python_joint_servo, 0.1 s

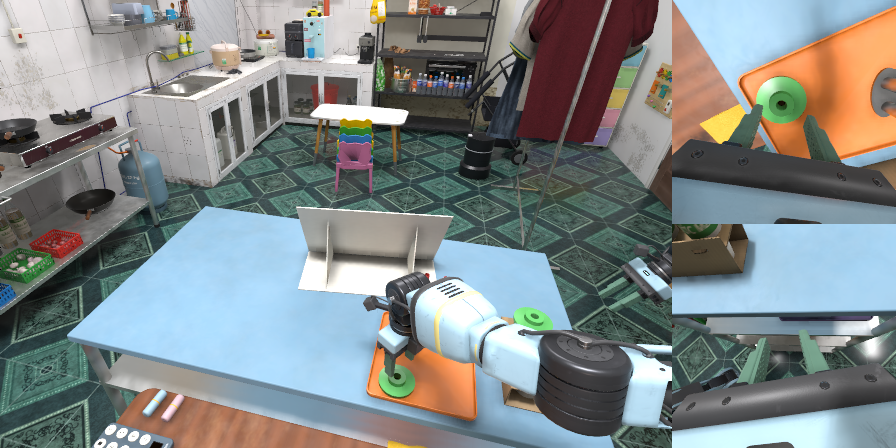R joints 46 33 -51 121 47 -68 1, 412 -37 916, 31 59 -75, 89 -46 0, 40. L joints 102 64 -105 63 98 -72 12, 498 572 912, 1 -1 -100, 24 -97 1, 56. Torso joints 485. Base. Camera 76 941 1627, 75 -37 -54, -44 -90 0
right.servo_j([0.803, 0.578, -0.891, 2.120, 0.818, -1.191, 0.010])
right.gripper.move(0.040)
left.servo_j([1.772, 1.111, -1.839, 1.102, 1.707, -1.264, 0.213])
left.gripper.move(0.056)
torso.move(0.485)
base.move(0.000, 0.000, 0.000)

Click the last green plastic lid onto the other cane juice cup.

right.servo_j([0.803, 0.578, -0.891, 2.119, 0.818, -1.191, 0.010])
left.servo_j([1.752, 1.104, -1.837, 1.089, 1.709, -1.248, 0.207])
